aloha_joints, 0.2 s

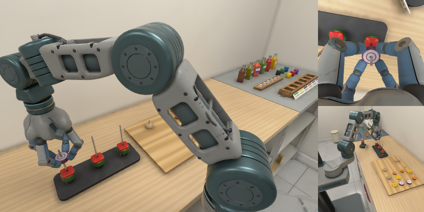R joints -29 -6 33 74 0 74 -18, 584 336 125, 0 0 -100, 61 79 0, 33, tips 0 -26 156, 26 0 156, 0 26 156, -26 0 156. Torso joints 582. Base. Camera 115 343 516, 67 -53 -52, -62 -78 -1
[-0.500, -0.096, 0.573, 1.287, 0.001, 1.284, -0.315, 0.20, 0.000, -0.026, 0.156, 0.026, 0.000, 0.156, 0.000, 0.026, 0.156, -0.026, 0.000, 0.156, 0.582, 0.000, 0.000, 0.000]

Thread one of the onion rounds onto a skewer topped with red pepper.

[-0.494, -0.104, 0.604, 1.364, 0.001, 1.173, -0.313, 0.11, 0.000, -0.017, 0.153, 0.010, -0.003, 0.149, 0.000, 0.010, 0.149, -0.010, -0.003, 0.149, 0.582, 0.000, 0.000, 0.000]
